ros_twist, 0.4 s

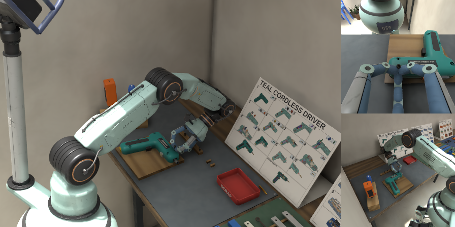R 394 -61 47, -79 30 -53, 55 72 -42, 1, tips 0 -9 133, 8 5 132, -6 4 132. Base. Camera -714 -932 1263, 63 50 -59, 63 -78 0

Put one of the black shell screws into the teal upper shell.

twist: {linear: {x: 0.000, y: 0.000, z: 0.004}, angular: {x: 0.00, y: 0.00, z: 0.00}}
gripper: {position: 0.000}
thumb: {thumb_x: 0.000, thumb_y: 0.000, thumb_z: 0.000}
index: {index_x: 0.000, index_y: 0.000, index_z: 0.000}
middle: {middle_x: 0.000, middle_y: 0.000, middle_z: 0.000}
cmd_vel: {linear: {x: 0.000, y: 0.000}, angular: {z: 0.000}}
